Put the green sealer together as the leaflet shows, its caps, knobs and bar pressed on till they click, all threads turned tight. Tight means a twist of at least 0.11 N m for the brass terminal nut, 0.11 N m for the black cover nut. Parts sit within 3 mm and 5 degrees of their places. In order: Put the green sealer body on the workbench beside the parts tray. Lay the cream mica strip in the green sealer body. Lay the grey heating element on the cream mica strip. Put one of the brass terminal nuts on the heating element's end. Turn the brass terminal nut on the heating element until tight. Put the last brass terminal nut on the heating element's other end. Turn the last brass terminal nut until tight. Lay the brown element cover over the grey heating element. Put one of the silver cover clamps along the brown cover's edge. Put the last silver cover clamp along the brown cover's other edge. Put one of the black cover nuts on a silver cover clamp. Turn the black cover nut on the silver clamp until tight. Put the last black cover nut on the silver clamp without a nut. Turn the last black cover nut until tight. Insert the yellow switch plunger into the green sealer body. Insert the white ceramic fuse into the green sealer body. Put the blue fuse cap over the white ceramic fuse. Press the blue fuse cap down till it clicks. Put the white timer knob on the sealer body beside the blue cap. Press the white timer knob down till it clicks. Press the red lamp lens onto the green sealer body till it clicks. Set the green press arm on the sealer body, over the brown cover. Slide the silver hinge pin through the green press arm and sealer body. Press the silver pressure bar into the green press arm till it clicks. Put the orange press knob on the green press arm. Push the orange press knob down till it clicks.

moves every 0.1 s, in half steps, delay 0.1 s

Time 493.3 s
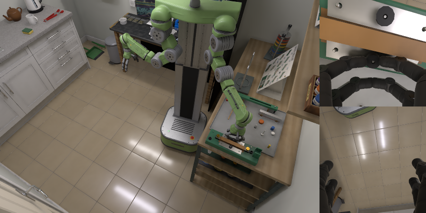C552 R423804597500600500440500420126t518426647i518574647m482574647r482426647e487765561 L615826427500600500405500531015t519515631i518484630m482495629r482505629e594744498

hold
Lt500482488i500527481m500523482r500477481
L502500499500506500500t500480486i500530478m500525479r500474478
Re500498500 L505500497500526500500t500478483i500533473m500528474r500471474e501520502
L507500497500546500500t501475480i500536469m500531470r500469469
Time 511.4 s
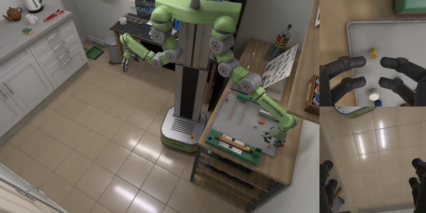C552 R424804597500600500440500420126t518426647i518574647m482574647r482426647e487765561 L676827419500600500416500554020t518518631i518482631m482482631r482518631e630741474

L497520504
L499518503
L499514503
L499508503
hold
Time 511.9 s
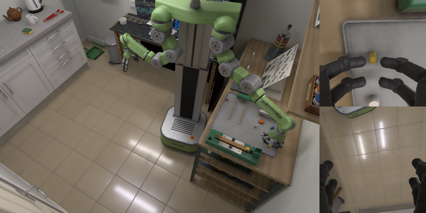C552 R424804597500600500440500420126t518426647i518574647m482574647r482426647e487765561 L676832419500600500416500554020t518518631i518482631m482482631r482518631e630742474

hold
Lt500497500i500503500m500503500r500497500
Lt500495500i500505500m500505500r500495500
Lt500495500m500505500r500495500
Lt500496500i500505500m500505500r500495500
Lt500497500i500505500m500505500r500496500
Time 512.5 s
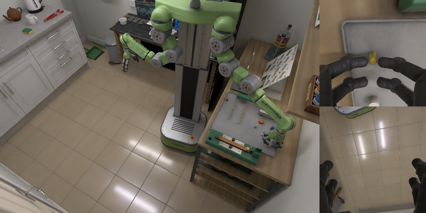C552 R424804597500600500440500420126t518426647i518574647m482574647r482426647e487765561 L676833419500600500416500554011t518513631i518486631m482486631r482513631e630743474

Lt500497500r500497500
Lt500500499i500502499m500502499r500498499
Lt500499498i500505497m500504497r500496497
Lm500503497
Lt500496499i500506498m500504498r500495498
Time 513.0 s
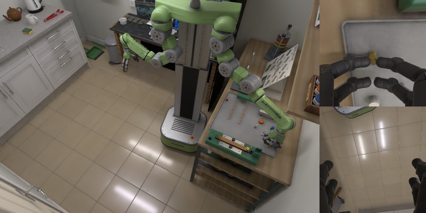C552 R424804597500600500440500420126t518426647i518574647m482574647r482426647e487765561 L676832419500600500416500554007t518512630i518490630m482492629r482508629e630742474

Lt500495499i500506498m500504499r500496499
Lt500495498i500507497m500504499r500496499
Lt500494497i500509495m500505498r500495498
Lm500505498
Lt500495497m500504498
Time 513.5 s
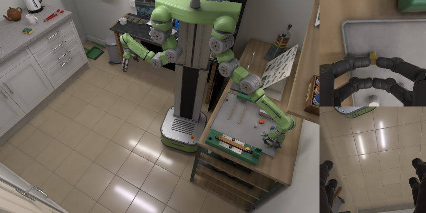C552 R424804597500600500440500420126t518426647i518574647m482574647r482426647e487765561 L676832419500600500416500554006t518511631i518489631m482494629r482506629e630742474

Lt500496498i500507497m500503499r500497499
Li500506497m500502499r500498499
L501496502t500497499m500501500r500499500
L501490502i500505498
L498484501t500498499i500504498m500501500r500499500
L493474499m500499500r500500499
L485466496i500503498r500501500
L474454492500498500500
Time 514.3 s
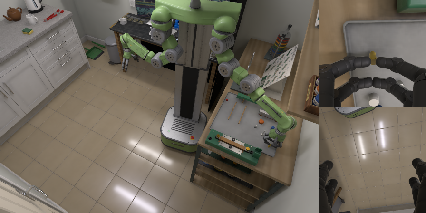C552 R424804597500600500440500420126t518426647i518574647m482574647r482426647e487765561 L676829419500600500416500554006t518512631i518489631m482493630r482507629e628741475

L463448487
L447440481500498500500m500501500r500499500
L436434478500498500500
L424426472500496500500i500504498
L419424470
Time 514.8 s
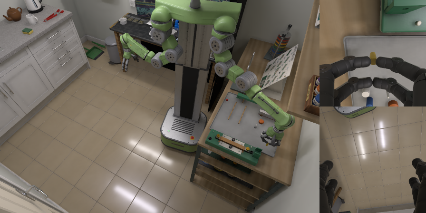C552 R424804597500600500440500420126t518426647i518574647m482574647r482426647e487765561 L664814414500600500415501553006t518512631i518489631m482493630r482507630e619736476

L415436468501496502500
L416454469i500503499
L427482473501496502500
L444508480
L463532489t500499499m500499500r500501500
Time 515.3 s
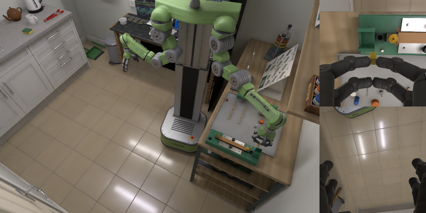C552 R423804597500600500440500420126t518426647i518574647m482574647r482426647e487765561 L642804405500600500413500550006t518512631i518489631m482493630r482507630e610733475

L480544494
L493548499
L498544501t500498499m500501500r500499500
L501532502t500497498i500504497m500503499r500497499
L501520502t500496498i500505497
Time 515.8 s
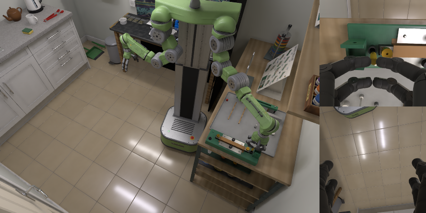C552 R424804597500600500440500420126t518426647i518574647m482574647r482426647e487765561 L639814404500600500413500550006t518512631i518490631m482492630r482508630e609738473

L501510502
hold
Lt500497499i500504498m500501500r500499500
hold
Lt500498499i500503499m500500499r500499500
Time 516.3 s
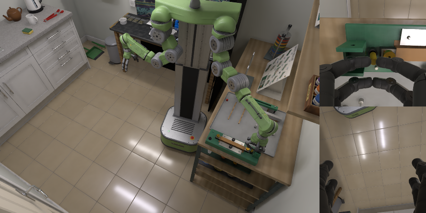C552 R423804597500600500440500420126t518426647i518574647m482574647r482426647e487765561 L640816404500600500413500550006t518512631i518490631m482493630r482507630e609738473

Lm500500499r500500499
Lr500500499
Lr500501500
Lm500500501
L500496504
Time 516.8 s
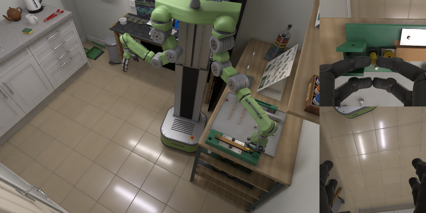C552 R423804597500600500440500420126t518426647i518574647m482574647r482426647e487765561 L640816404500600500413500550006t518512631i518490631m482492630r482508630e609738473

Le498550505
hold
Le497554504
Le497554504
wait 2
L500498500
L500500500
L500502500
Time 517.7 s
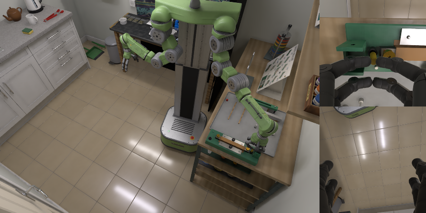C552 R423804597500600500440500420126t518426647i518574647m482574647r482426647e487765561 L640816404500600500413500550006t518512631i518490631m482492630r482508630e610738473

L497502499
L497504499
L499506503
hold
L500504504
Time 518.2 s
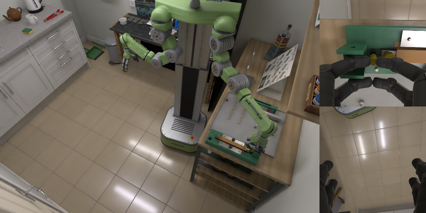C552 R423804597500600500440500420126t518426647i518574647m482574647r482426647e487765561 L639817403500600499413500550006t518511631i518489631m482492630r482508630e610739473

Li500504498m500501499r500499500e498530501
hold
hold
L500500504t500498499i500505497m500502499r500498499
L500498504
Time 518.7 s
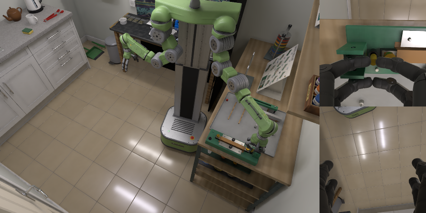C552 R423804597500600500440500420126t518426647i518574647m482574647r482426647e487765561 L639817403500600500413500550006t518511631i518489631m482493630r482507630e610739473

L500496504
L499494503
L501494502
Li500504498m500501500r500499500
Lt500498499
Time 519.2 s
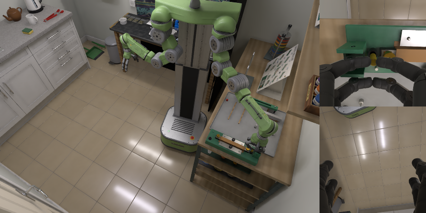C552 R423804597500600500440500420126t518426647i518574647m482574647r482426647e487765561 L640816403500600500413500550006t518512631i518490631m482493630r482507630e610739473

Li500503498m500500499r500499500
Li500503499m500500499r500500499
Lr500501500
hold
L498498501i500504498m500501500r500499500
Lt500497499
L497500499
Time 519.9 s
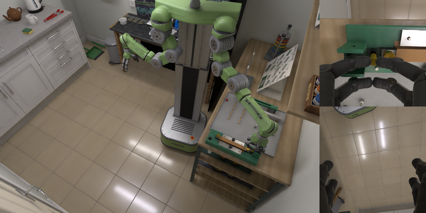C552 R423804597500600500440500420126t518426647i518574647m482574647r482426647e487765561 L639816403500600500413500550006t518512631i518490631m482493630r482507630e609739473

L497502499t500498499
L498504501
L499506503
Li500503498
hold
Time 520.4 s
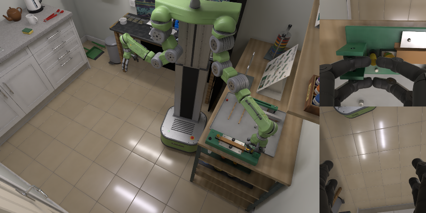C552 R423804597500600500440500420126t518426647i518574647m482574647r482426647e487765561 L639817403500600500413500550006t518512631i518490631m482493630r482507630e609740472

Lm500500501r500501500
hold
Li500503499
L498502501
L498506501r500499500
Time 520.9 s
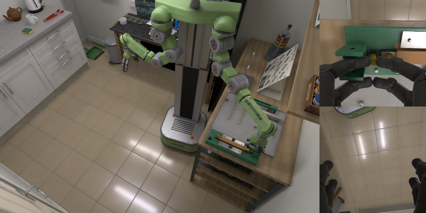C552 R423804597500600500440500420126t518426647i518574647m482574647r482426647e487765561 L639818403500600500413500550006t518512631i518490631m482493631r482508630e609740472

L499508503m500500499
L501506502
hold
hold
hold
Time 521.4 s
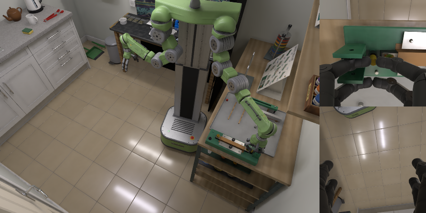C552 R423804597500600500440500420126t518426647i518574647m482574647r482426647e487765561 L639819403500600500413500550006t518512631i518490631m482493630r482508630e610740472

Lt500499499i500501499
Lt500500501i500501500
Lt500501500i500499500m500499500r500501500
Lt500502500i500498500m500498500r500502500
Lt500503499i500497500m500497500r500503500
Lt500504500i500496500m500496500r500504500
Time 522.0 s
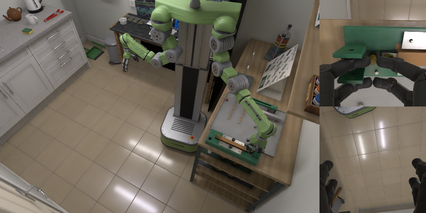C552 R423804597500600500440500420126t518426647i518574647m482574647r482426647e487765561 L639819403500600500413500550009t518513631i518488631m482492630r482509630e610740472

Lt500504500i500495500m500491501r500507501
Lt500502500m500491501
Li500498499m500491501r500504500
Lm500494501r500502500
hold
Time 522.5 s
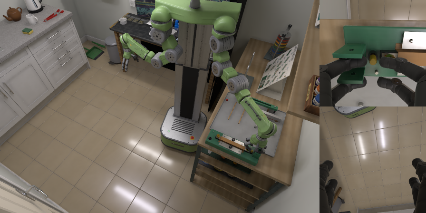C552 R423804597500600500440500420126t518426647i518574647m482574647r482426647e487765561 L639819403500600500413500550017t518517631i518484631m482481631r482516631e610740472

hold
Lm500499500
Lm500501500
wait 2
L498492501m500502500
L499482503
L500468504500502500500m500502500
L501458506500506500500m500502500
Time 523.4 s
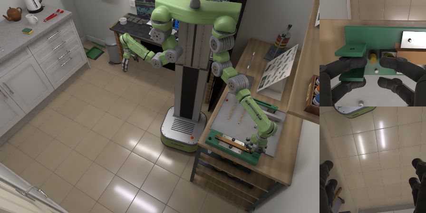C552 R423804597500600500440500420126t518426647i518574647m482574647r482426647e487765561 L639815403500600500414500550017t518517631i518484631m482483631r482516631e609739473

L505460515500518500500
L513470527500532500500i500501500r500499500
L523486542500552500500t500499500r500500499
L528500553500568500500m500501500r500499500
L532512562502578499500
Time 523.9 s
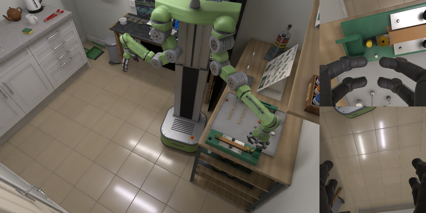C552 R423804597500600500440500420126t518426647i518574647m482574647r482426647e487765561 L644811412500600499442500581015t518516631i518484630m482484631r482516630e609740480

L534518566502584499500t500500499
L536522569500588500500t500499499
L536524569500588500500
L536524569502588499500
L535524568502588499500
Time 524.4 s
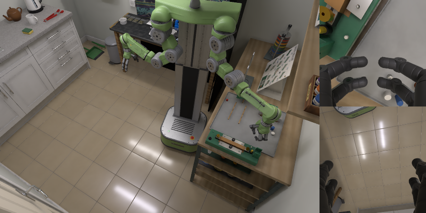C552 R423804597500600500440500420126t518426647i518574647m482574647r482426647e487765561 L652816428500600500508500600015t518515630i518485630m482484631r482515631e609748492

L535524568500588500500
L535526568500586500500
L534526566500586500500
L530530563500582500500
L527530556499572498500
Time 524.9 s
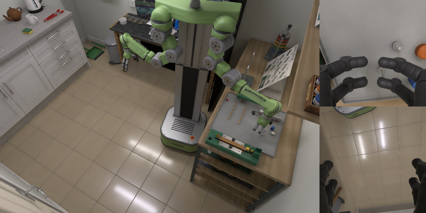C552 R423804597500600500440500420126t518426647i518574647m482574647r482426647e487765561 L661823445499600500575501566014t518515630i518485630m482484631r482515631e609755501

L522530545501558497500
L516522528501538497500
L510514515500522500500
L503506507
hold
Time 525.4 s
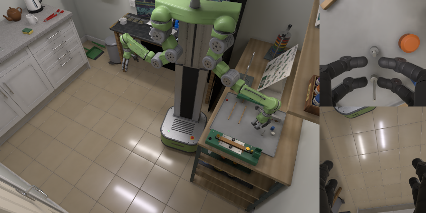C552 R423804597500600500440500420126t518426647i518574647m482574647r482426647e487765561 L665828452499600500592501539014t518515630i518485630m482484631r482515631e609759504

hold
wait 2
L499502503
L499508503
L500516504
L502522504
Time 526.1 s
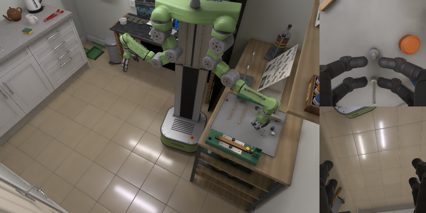C552 R423804597500600500440500420126t518426647i518574647m482574647r482426647e487765561 L665831452499600500592501540014t518515630i518485630m482484631r482515631e609760504

L499524503
L499520503
L499514503
L499510503
L500504500501500497500
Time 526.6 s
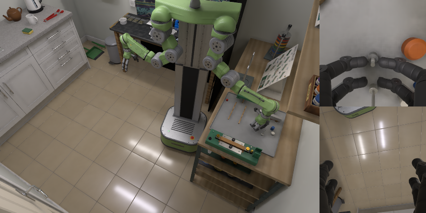C552 R423804597500600500440500420126t518426647i518574647m482574647r482426647e487765561 L665835453499600500592501540014t518515630i518485630m482484631r482515631e609761504

hold
L500498500500500500500
Lt500498500i500503500m500503500r500497500
Lt500496500i500505500m500505500r500495500
Lt500496500m500505500r500495500
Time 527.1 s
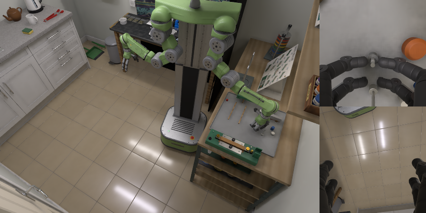C552 R423804597500600500440500420126t518426647i518574647m482574647r482426647e487765561 L665835453500600500592500540011t518513630i518487631m482487631r482513631e609761504

Lt500496500i500505500m500505500r500495500
Lt500497500i500505500m500505500r500495500
L498500501t500497500i500505500m500505500r500495500
Lt500501500i500501500m500503500r500498500
Lt500499499i500503498m500502498r500498498
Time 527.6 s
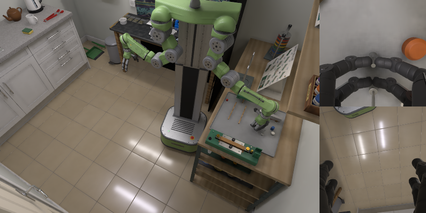C552 R423804597500600500440500420126t518426647i518574647m482574647r482426647e487765561 L665835453500600500592500540002t518510631i518491631m482493631r482507631e609761504

Lt500498497i500505496m500504496r500496496
Lt500497498
Lt500496498i500505497m500505497r500495497
Li500505498r500495498
Lt500498500i500503499m500503499r500497499
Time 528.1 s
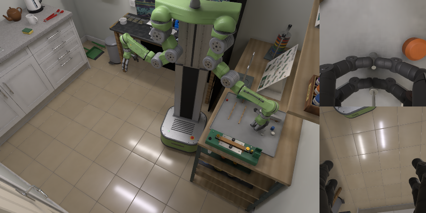C552 R423804597500600500440500420126t518426647i518574647m482574647r482426647e487765561 L665835453500600500592500540001t518509630i518492630m482494629r482506629e609761504

Lm500502500r500498500
hold
hold
hold
L500500500
hold
